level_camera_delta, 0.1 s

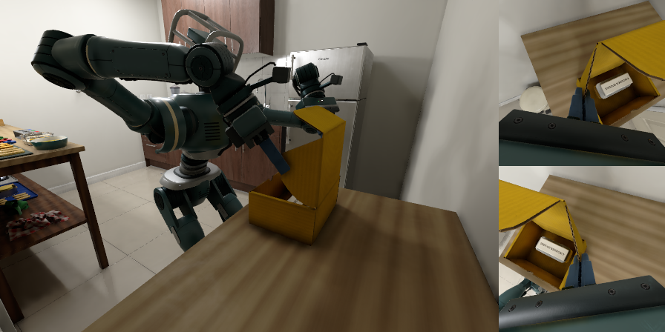R 59 136 388, 58 82 2, 5 -1 -100, 2. L 217 136 612, 21 81 -54, -93 1 -36, 2. Base. Camera 313, 0 33 94, 100 0 0

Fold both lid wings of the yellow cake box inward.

R501499511500517500498 L491500496499482501498 B500500500
